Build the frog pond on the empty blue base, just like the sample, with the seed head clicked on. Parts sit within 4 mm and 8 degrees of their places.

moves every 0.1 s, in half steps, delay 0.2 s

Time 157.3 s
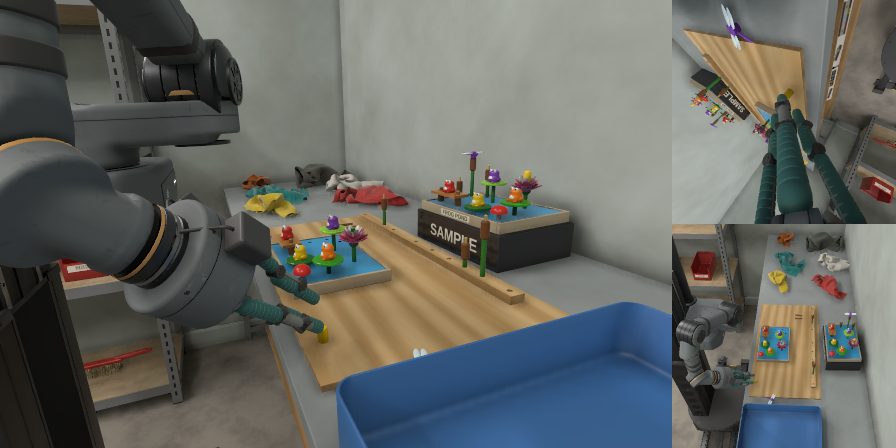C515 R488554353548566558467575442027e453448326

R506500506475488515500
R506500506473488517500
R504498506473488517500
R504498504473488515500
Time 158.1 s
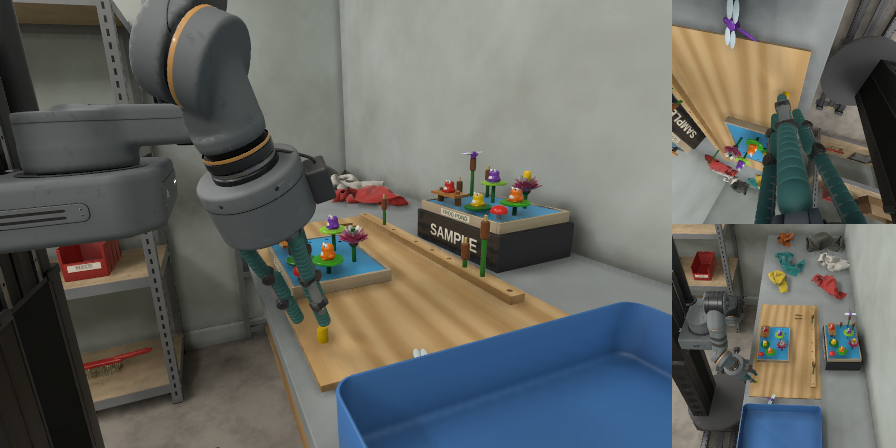C515 R490553356521592532467537413027e466431355

R504500502473488517500
R502502502473488515500
R502504502473490515500
R506510502482494509500e521506533
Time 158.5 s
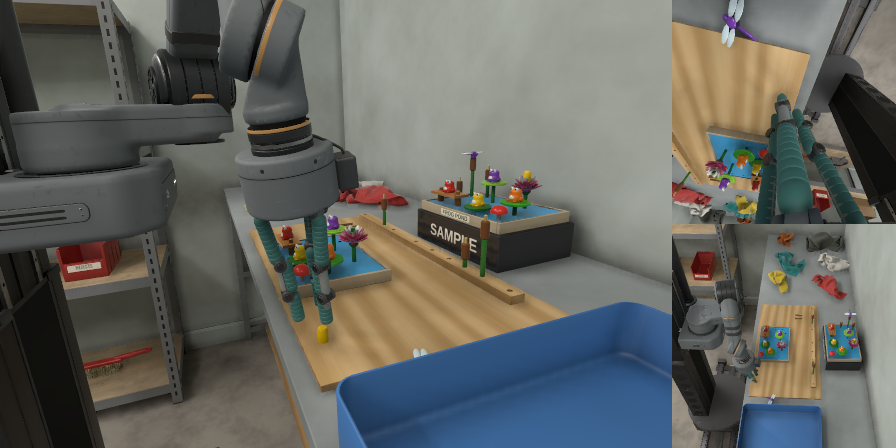C515 R491553357508599514472515405027e472427367

R506518504494498504500e514518511
R502516502e508514498
R500508500500500500500
hold
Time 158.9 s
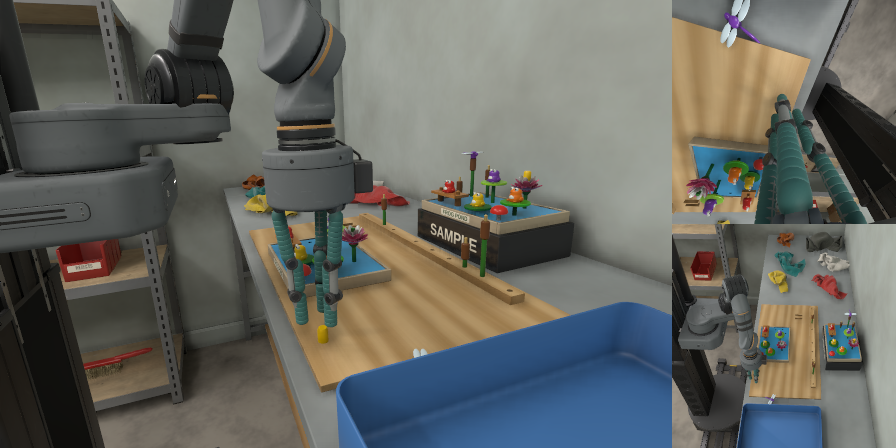C515 R492555357500600501476501403027e476427373

hold
R502508500
R506516500
R506520502
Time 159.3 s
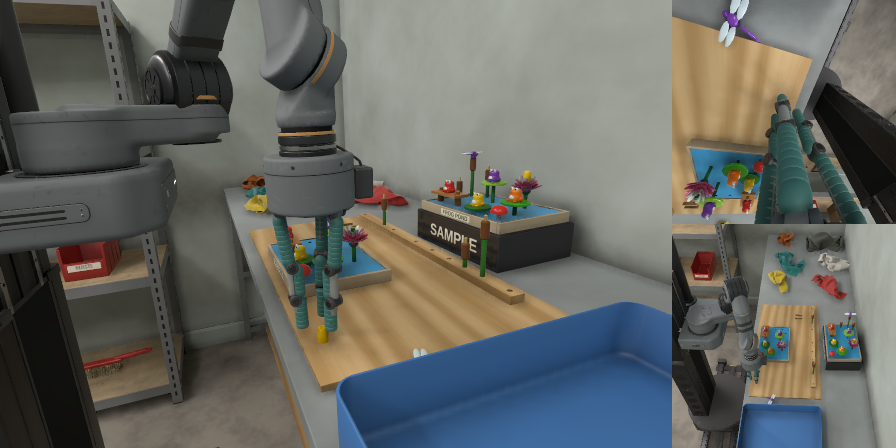C515 R492556357500600501476501403027e477428373

R502518502
R500510500
hold
hold
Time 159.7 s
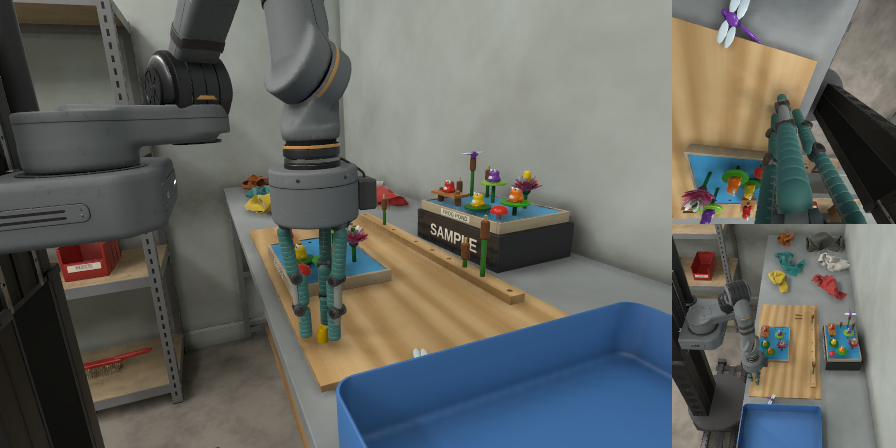C515 R493560358500600501477501403027e479431372

R500500500500500500482
hold
hold
hold
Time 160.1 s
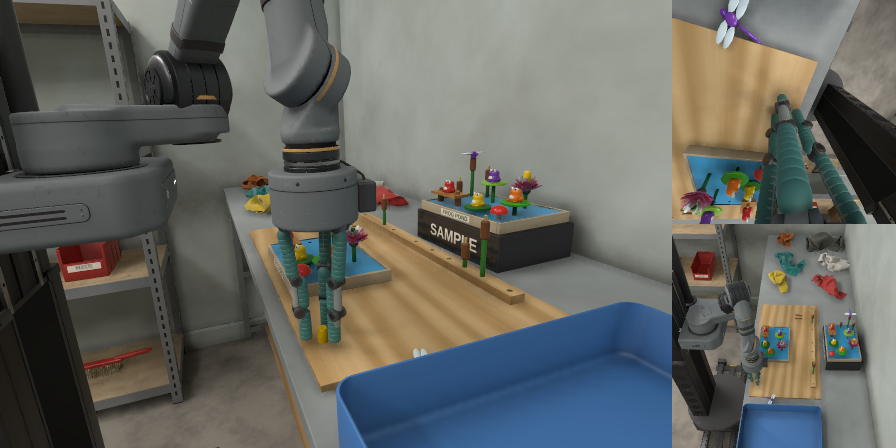C515 R493560358500600501476501403025e479431371

hold
hold
hold
hold
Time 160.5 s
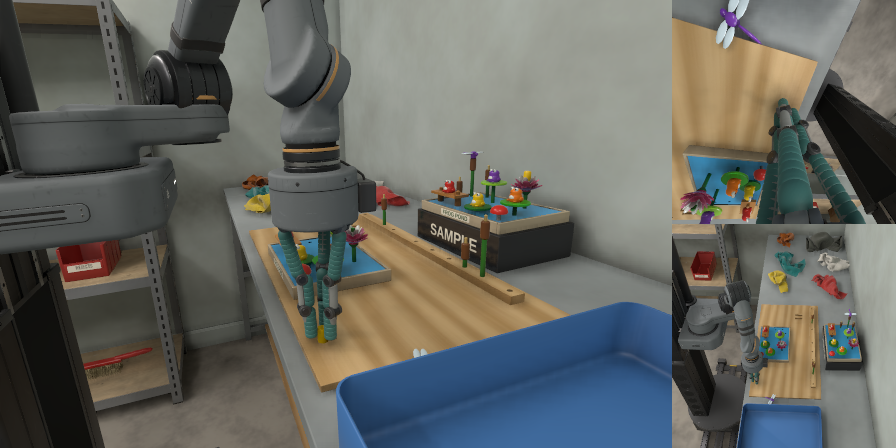C515 R493560358500600501476501403013e479431371

R500500500500500500490
hold
hold
hold
hold
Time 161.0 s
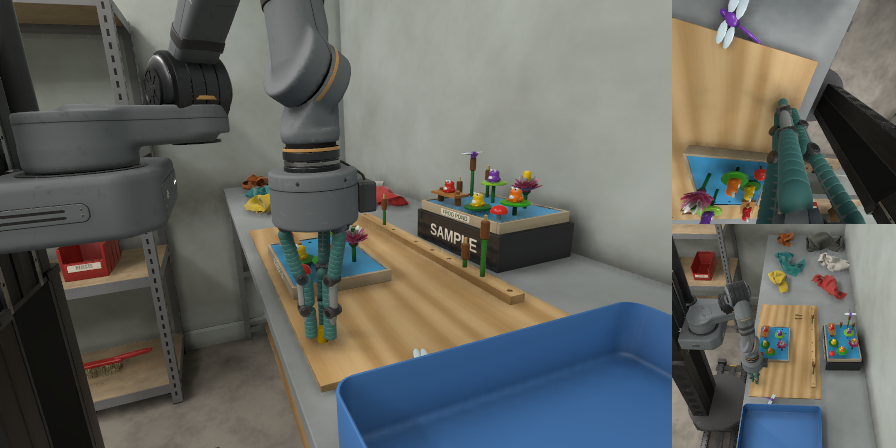C515 R493560358500600501476501403012e479431371

R502486502
R504472508498500500500
R507462530498498500500
R510458552
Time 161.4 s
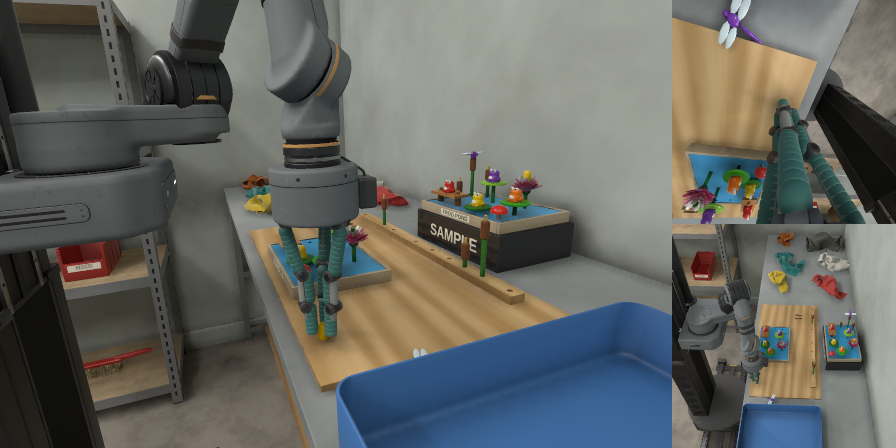C515 R494558358500600501476501403012e479430372

R515454571500498502500
R519452585
R520452589
R522456591502498500500
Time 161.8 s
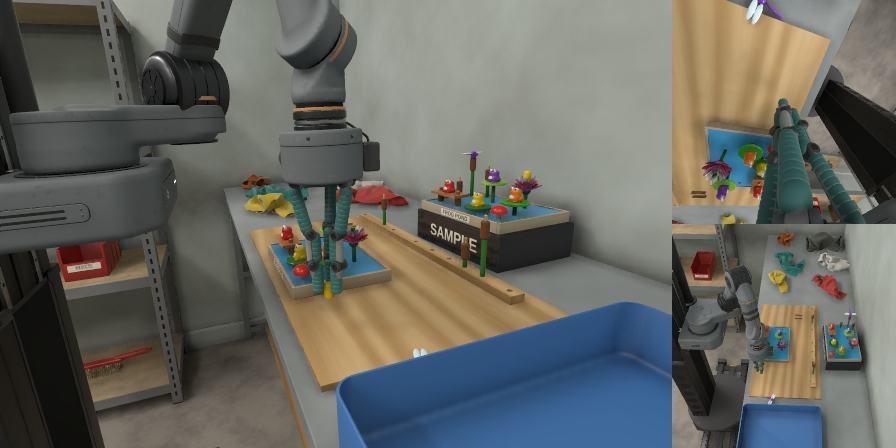C515 R496548370500600500478500403012e474424385

R522462593502496500500
R522468595
R524474599
R524480597500498500500
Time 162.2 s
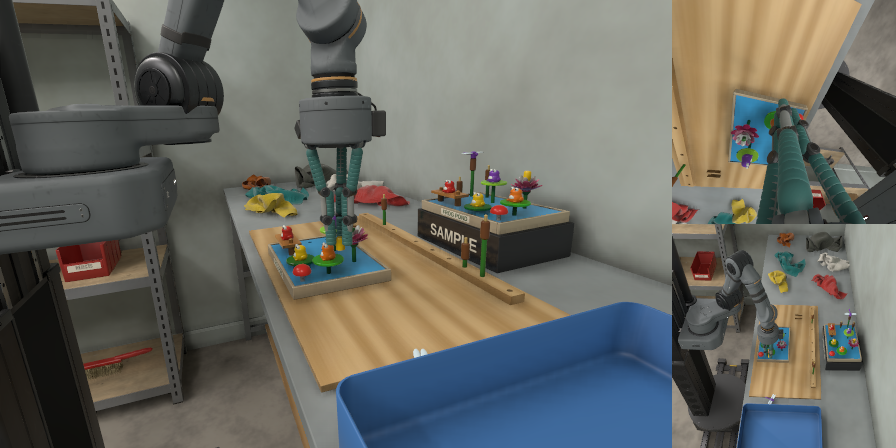C515 R501539390500600499479499402012e468419401

R521486585
R517492571502498498500
R510506544
R503520520
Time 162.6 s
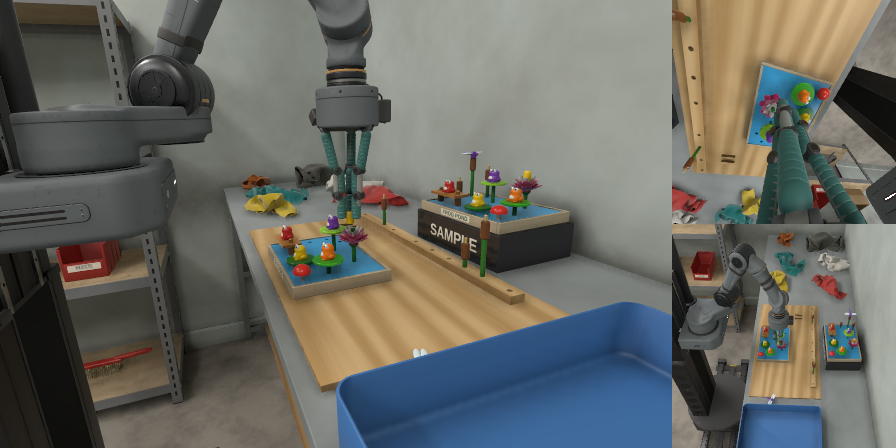C515 R506535410499600499480499402012e465419412

R502516506
R502506500502500500500
hold
hold
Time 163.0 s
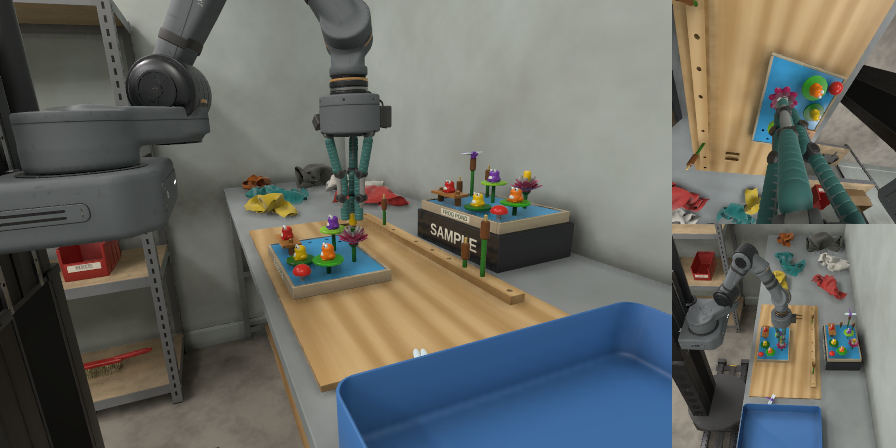C515 R507538415500600500481500402012e467420415

hold
R500502498
R500504498
R500506500
R500508500
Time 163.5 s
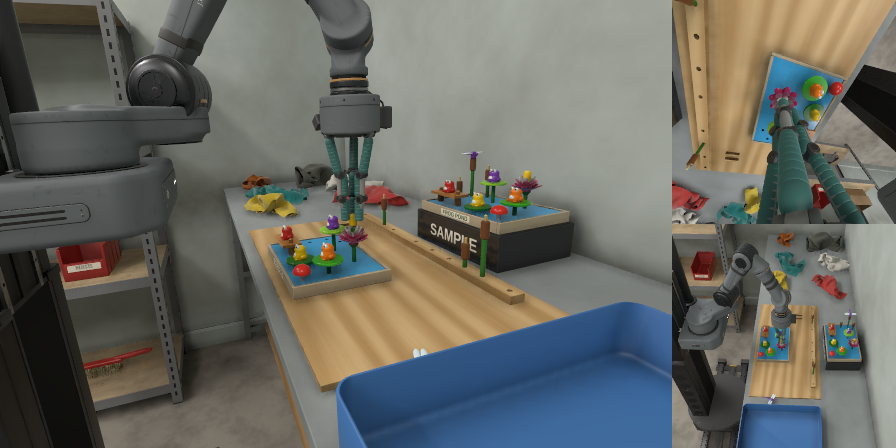C515 R507538415500600500481500402012e468420415

R500510500
R500510500
R500508500
R500508500
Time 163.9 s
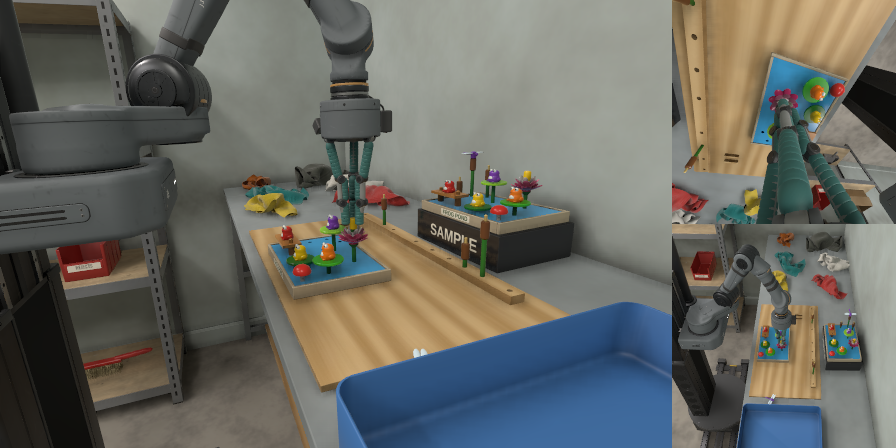C515 R507540414500600500481500402012e469421415

hold
hold
hold
R500504500
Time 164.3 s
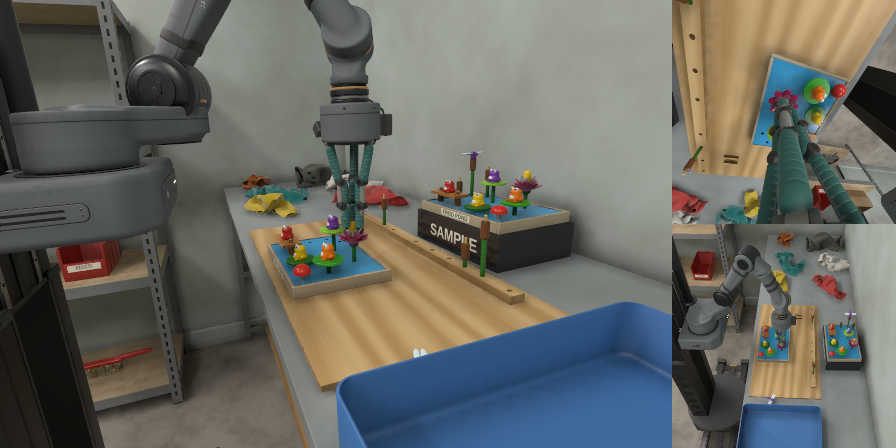C515 R507541414500600500481500402012e470422415

R500508500
R500510500
R500514500
hold
hold
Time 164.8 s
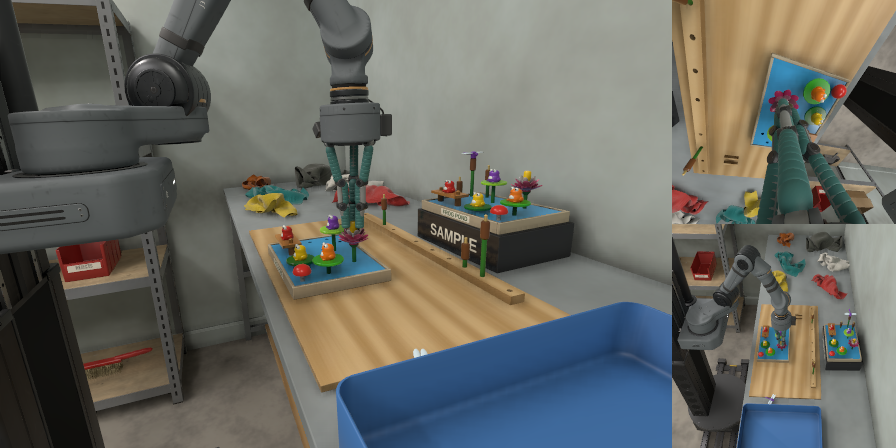C515 R507541414500600500481501402012e470422415

R500506500
R500502500
R500498500
R500494500
R500494500
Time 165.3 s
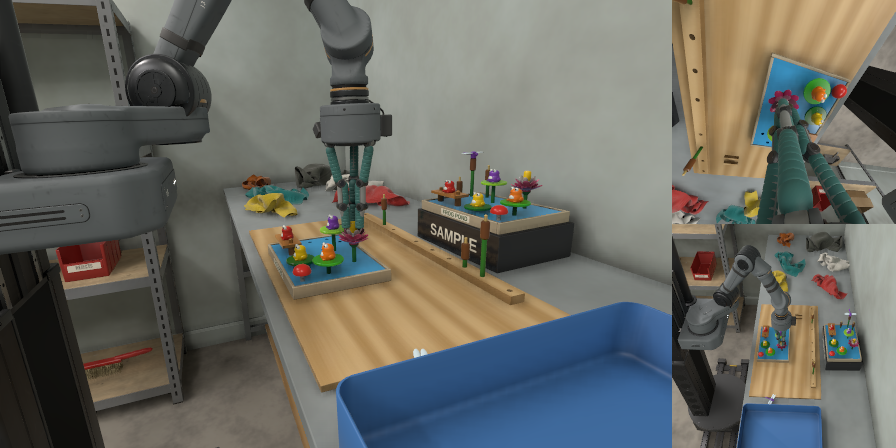C515 R507541414500600501481501402012e470422415

hold
hold
R500504500
R500506500
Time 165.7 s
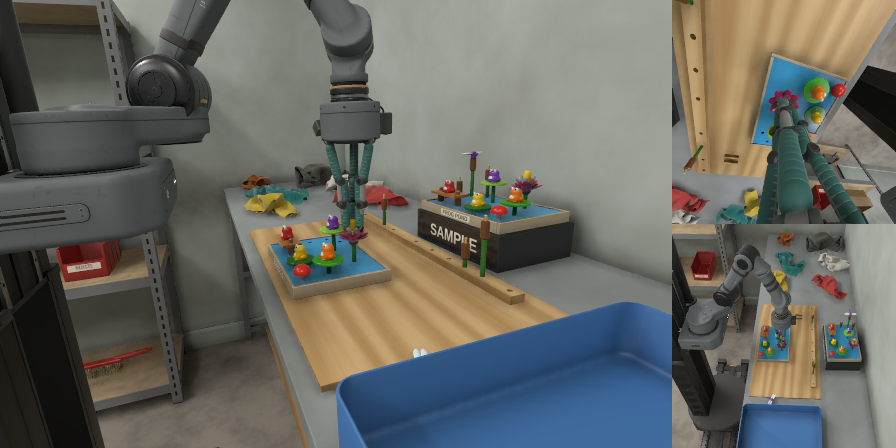C515 R507540415500600501481500402012e469421415

hold
R500502500
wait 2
R500500500500500500510
R500500500500500500509
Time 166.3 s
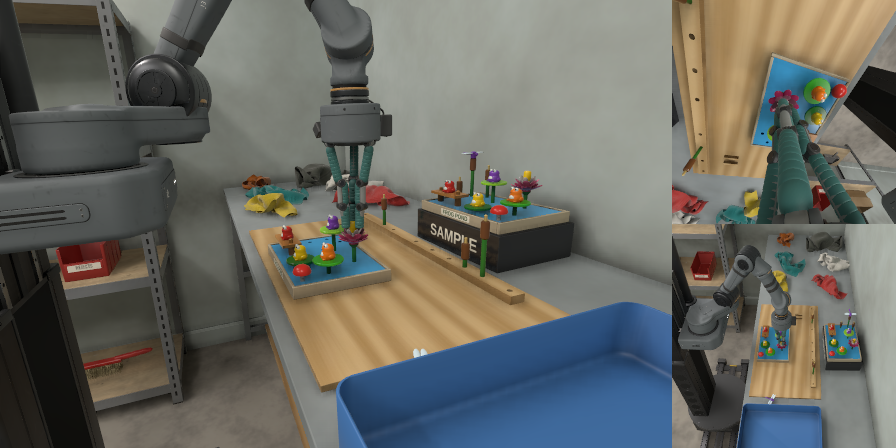C515 R507541415500600500481500402012e470422415

hold
hold
hold
hold
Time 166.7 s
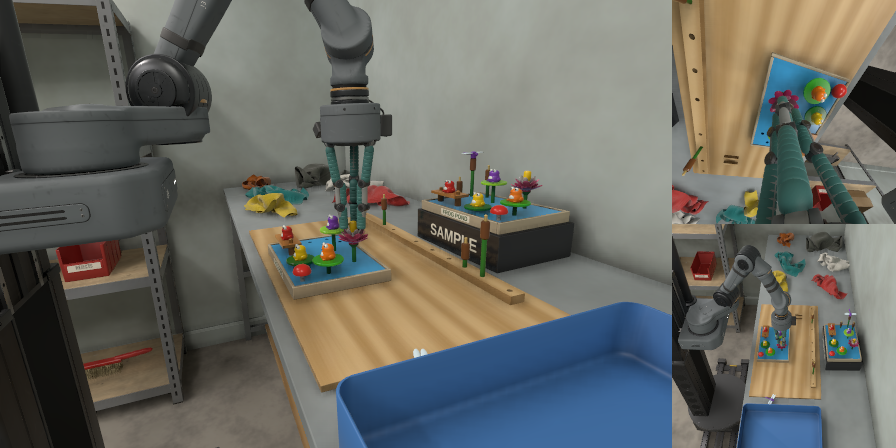C515 R507541415500600501481500402021e470422415

R502488498
R508474498500500500504
R530476493500498500500
R557486488498496500500
R581498483500494500500
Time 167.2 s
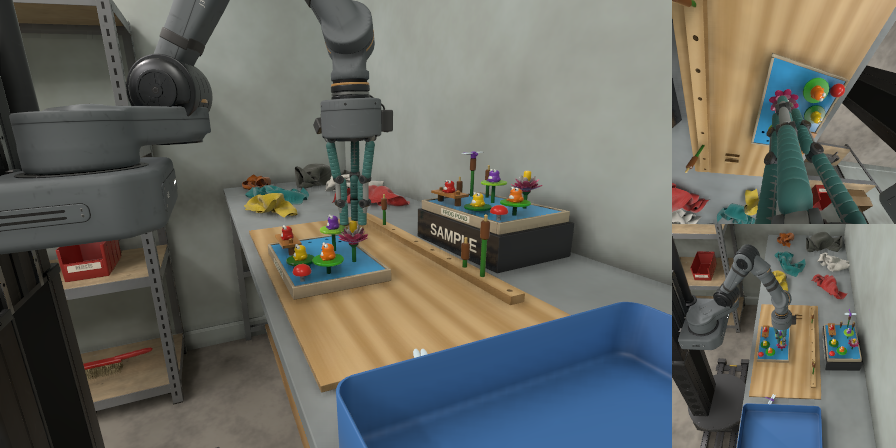C515 R508538414500600501481500402023e468421415

R595504482500492500500
R599506480500492500500
R601508482500492498500
R601510482502492498500
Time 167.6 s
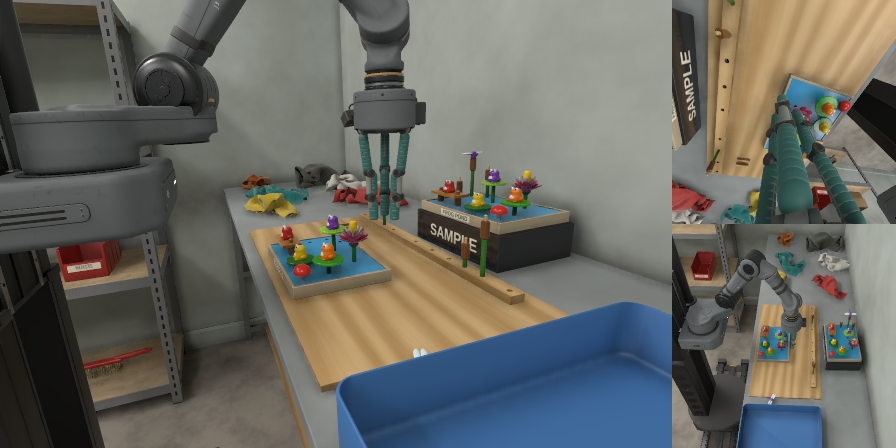C515 R523537411499600500485500401025e479425412

R597512482502494498500
R585514483500494498500
R567516487500494498500
R540520492
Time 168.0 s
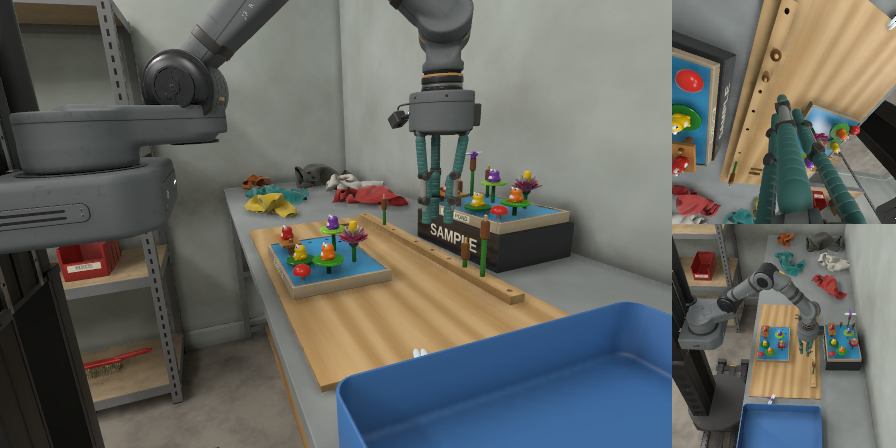C515 R545539407499600500491500400025e496434407

R518524497
R506516500
hold
hold
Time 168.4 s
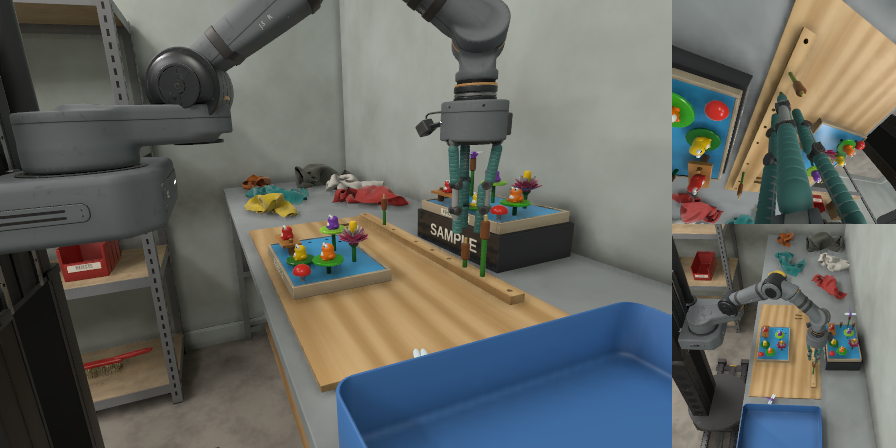C515 R555543405499600500493500400025e504441405

hold
R500510498
R500522498
R500532500
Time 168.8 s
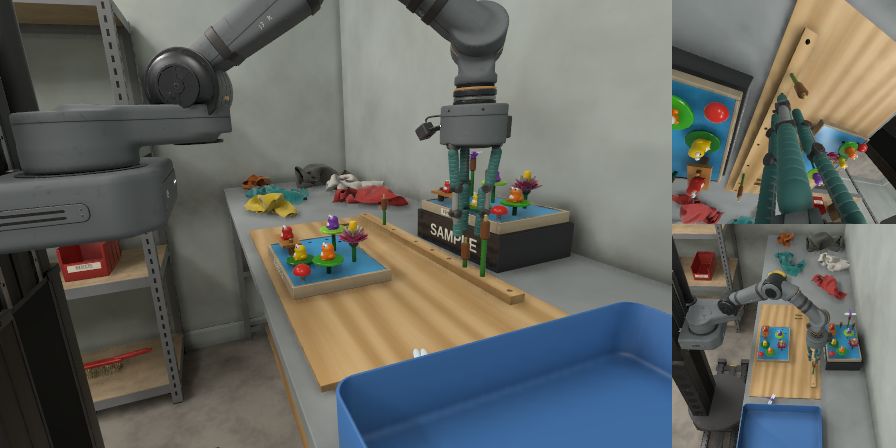C515 R555544405500600500493500400025e504441405

R500534500
R500532500
R500526500e504518504
R500514502
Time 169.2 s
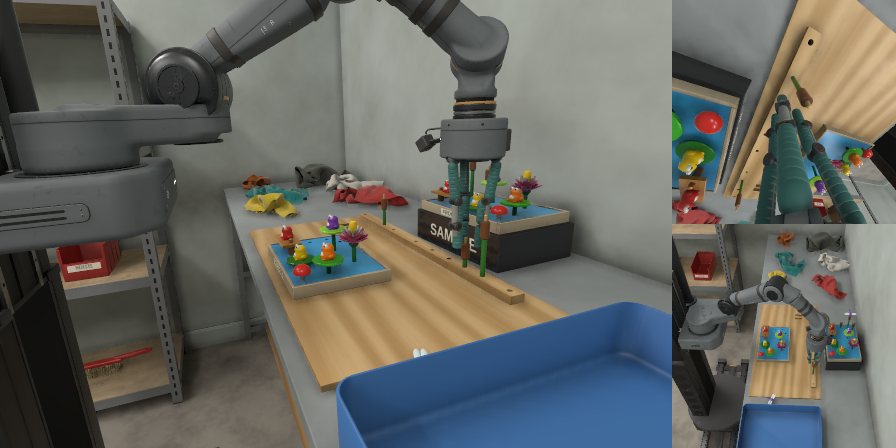C515 R555550405499600500493500400025e506444405

hold
hold
R500500498500500500484
hold
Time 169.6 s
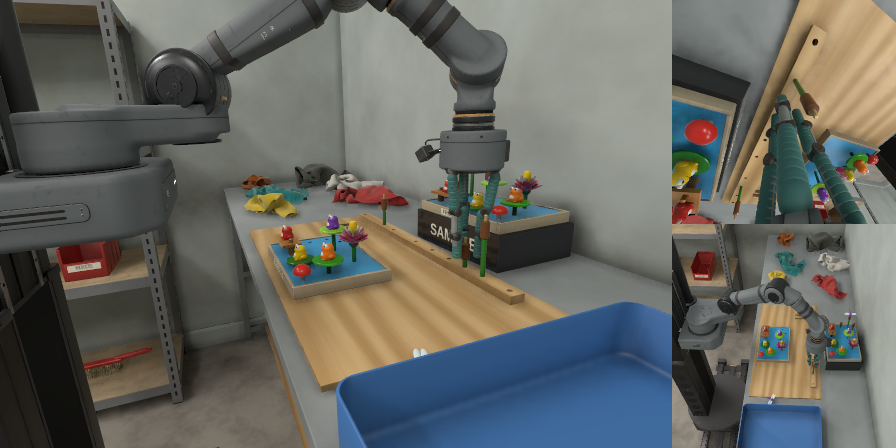C515 R555553405500600500493500400025e506447406

hold
hold
hold
hold
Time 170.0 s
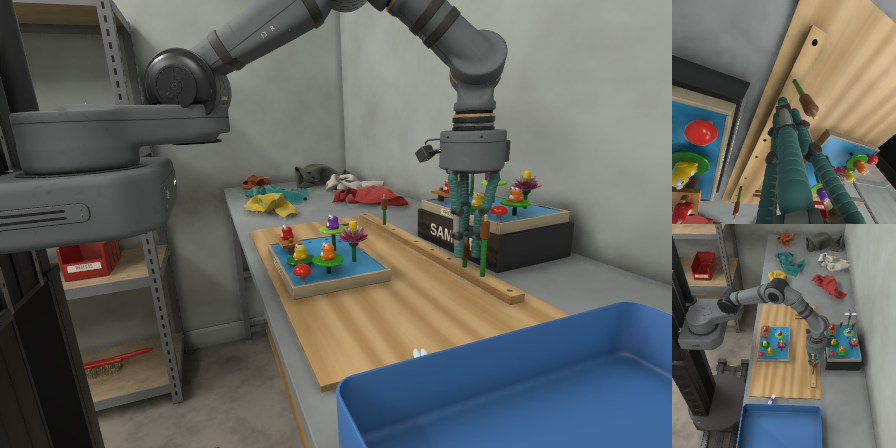C515 R555553405500600500493500400014e506447406

R500500500500500500495
R500498500500500500504
hold
R500500500
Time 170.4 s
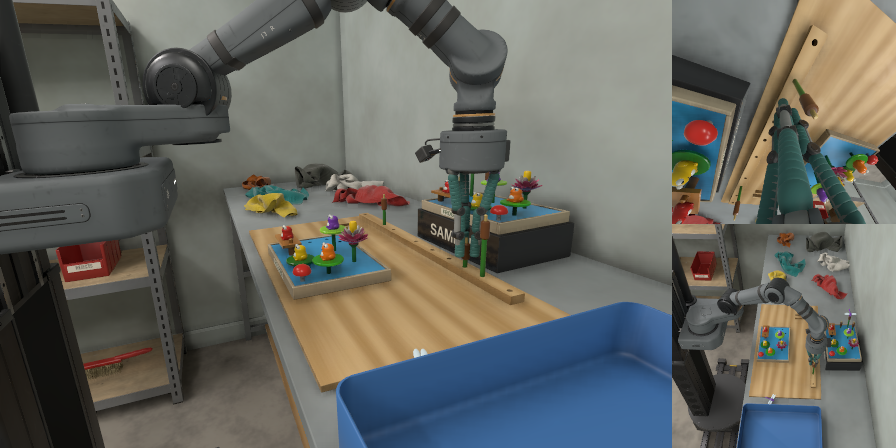C515 R555553405500600500493500400013e506447406

hold
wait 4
R500484500
R498468500
R494448504
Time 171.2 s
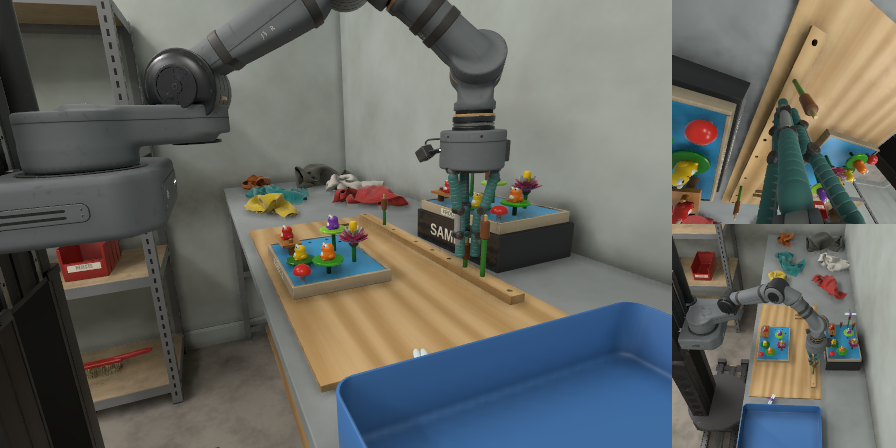C515 R555553405500600500493500400013e506447406

R488434508
R467428521500498500500
R447436532500496500500
R426460543
